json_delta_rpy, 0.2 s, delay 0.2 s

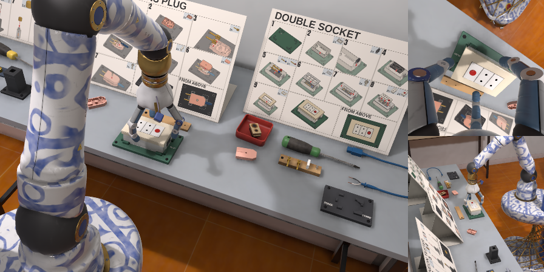R 420 178 63, 0 -1 -100, -45 89 -1, 93, tips 0 -53 147, 48 27 147, -47 27 147. Base. Camera -63 -413 798, 53 47 -70, 72 -69 9

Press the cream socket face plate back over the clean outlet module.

{"arm": {"position": {"x": 0.0, "y": -0.1, "z": -2.7}, "grip": 0.52, "thumb": {"thumb_x": 0.0, "thumb_y": 5.0, "thumb_z": -3.0}, "index": {"index_x": -6.3, "index_y": -3.5, "index_z": 0.0}, "middle": {"middle_x": 2.9, "middle_y": -1.7, "middle_z": -1.0}}}
